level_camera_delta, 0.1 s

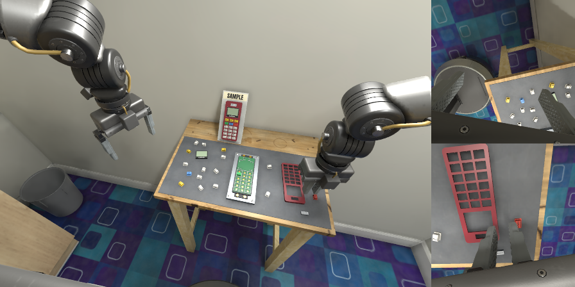R 273 503 284, -1 100 0, 100 1 -2, 18. L -225 388 365, 0 100 0, 64 0 77, 110. Base. Camera 541, 0 73 68, 100 0 0

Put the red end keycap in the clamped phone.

R520510494500516499500 L500500500 B500500500
